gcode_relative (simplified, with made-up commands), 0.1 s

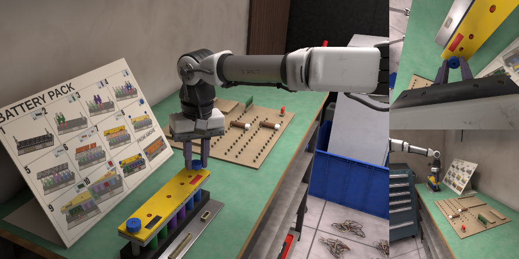R 709 245 102, 1 0 -100, 77 64 1, 26. Base. Camera 445 924 557, 33 -83 -45, -93 -37 0

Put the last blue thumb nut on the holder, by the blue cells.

G91 G1 X0.1 Y-0.2 Z-0.4 A0.0 B0.0 C0.0 S17.1
